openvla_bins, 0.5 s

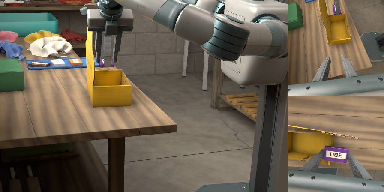R -148 -136 1857, -3 95 31, -22 -31 93, 85. L -115 -119 1478, -13 69 71, 98 -3 20, 40. Base. Camera 549, 3 -95 -30

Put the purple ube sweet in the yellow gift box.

139 157 56 129 129 128 162 128 128 128 128 128 128 80 128 128 128
